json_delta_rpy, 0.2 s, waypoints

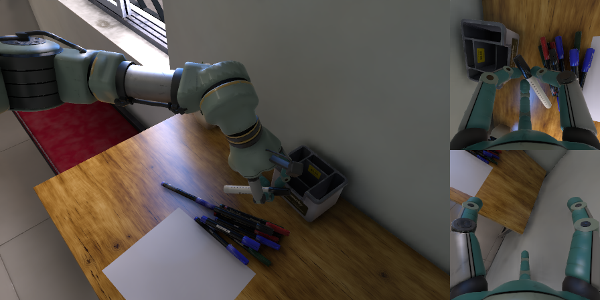R 511 48 207, 55 59 -59, 74 -67 2, 142, tips 0 -82 147, 71 41 147, -71 41 147. L 597 520 88, 39 3 -92, -20 -97 -12, 17, tips 0 20 146, 13 -8 145, -12 -7 145. Camera 513 149 569, -1 69 -72, 100 5 3

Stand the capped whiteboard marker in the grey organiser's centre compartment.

{"right": {"position": {"x": 0.2, "y": -0.4, "z": -0.1}, "rotation": {"roll": 0.1, "pitch": -0.1, "yaw": 0.0}}, "left": {"position": {"x": -2.6, "y": 0.4, "z": 27.3}, "rotation": {"roll": -2.2, "pitch": -11.5, "yaw": -1.3}, "grip": 0.01, "thumb": {"thumb_x": 0.0, "thumb_y": -9.8, "thumb_z": -4.6}, "index": {"index_x": -1.2, "index_y": 6.4, "index_z": -1.7}, "middle": {"middle_x": -0.5, "middle_y": 5.8, "middle_z": -1.3}}}
